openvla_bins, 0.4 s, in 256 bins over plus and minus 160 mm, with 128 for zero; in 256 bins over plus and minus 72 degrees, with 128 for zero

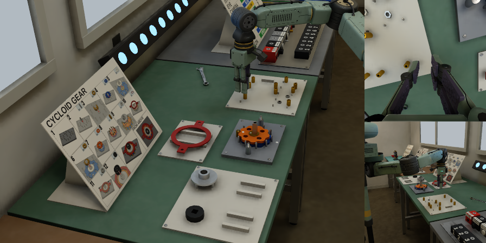R 217 -126 1790, 6 86 51, -59 44 -67, 24. Base. Camera 912, -6 -85 -52

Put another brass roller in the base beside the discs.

137 119 168 129 130 130 51 128 128 128
